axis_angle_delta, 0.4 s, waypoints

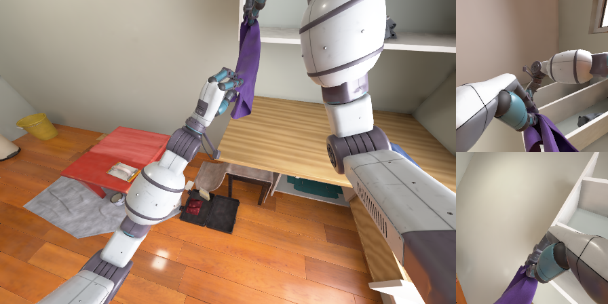R 877 -70 1308, 49 23 -84, 80 24 54, 0, tips 20 46 154, 31 61 154, 7 61 153. L 709 -26 1162, 78 -62 10, 17 6 -98, 0, tips 19 -46 154, 30 -62 155, 6 -61 154. Base. Head 0 46. Camera 228 0 1353, 69 0 -72, 0 -100 0

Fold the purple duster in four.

right position: 2.3 0.4 -3.6; rotation: -0.30 -0.90 -0.33 2.0; thumb: 0.5 3.2 -1.3; index: -0.3 -2.0 -0.9; middle: 0.0 -0.6 -0.3
left position: 0.3 0.9 -0.3; rotation: 0.35 0.93 0.09 8.8; thumb: 0.6 -3.2 -1.3; index: -0.2 2.1 -1.0; middle: 0.0 0.8 -0.4
base: 0.0 0.0 0.0
head: 0.1 0.0
